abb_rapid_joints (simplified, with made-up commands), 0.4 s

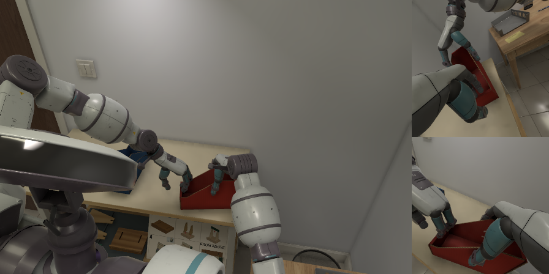R joints 43 19 -27 100 38 -73 21, 725 -19 949, -5 32 -95, 95 32 6, 89, tips 21 4 156, 31 112 155, 6 113 154. L joints 122 33 -146 99 -37 14 127, 666 127 917, -1 5 -100, -37 93 5, 38, tips 21 -30 153, 31 -92 156, 6 -86 155. Torso joints 541. Base. Camera -170 -314 1913, 74 27 -62, 34 -94 0
T_ROB_R: MoveAbsJ [43.0,18.9,-27.3,100.2,37.8,-73.5,20.6], v10, fine, tool0;
T_ROB_R: g_MoveTo 88.8;
T_ROB_R: Set_thumb [21.0,3.6,155.6];
T_ROB_R: Set_index [30.8,112.4,154.9];
T_ROB_R: Set_middle [6.5,113.2,154.5];
T_ROB_L: MoveAbsJ [121.7,33.2,-145.8,98.8,-37.5,13.8,127.4], v10, fine, tool0;
T_ROB_L: g_MoveTo 38.5;
T_ROB_L: Set_thumb [21.2,-29.8,153.1];
T_ROB_L: Set_index [30.5,-91.9,156.0];
T_ROB_L: Set_middle [5.5,-85.6,154.7];
Set_torso [540.5];
Set_base [0.0,0.0,0.0];

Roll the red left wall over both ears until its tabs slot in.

T_ROB_R: MoveAbsJ [42.7,19.1,-27.2,100.7,37.8,-73.3,20.6], v30, fine, tool0;
T_ROB_R: g_MoveTo 104.1;
T_ROB_R: Set_thumb [21.1,-6.0,153.6];
T_ROB_R: Set_index [30.3,123.0,154.4];
T_ROB_R: Set_middle [6.5,123.6,154.1];
T_ROB_L: MoveAbsJ [126.2,34.2,-146.8,101.5,-39.7,16.2,131.4], v150, fine, tool0;
T_ROB_L: g_MoveTo 37.9;
T_ROB_L: Set_thumb [21.3,-29.8,153.1];
T_ROB_L: Set_index [29.7,-87.0,154.4];
T_ROB_L: Set_middle [5.3,-89.0,155.7];
Set_torso [541.9];
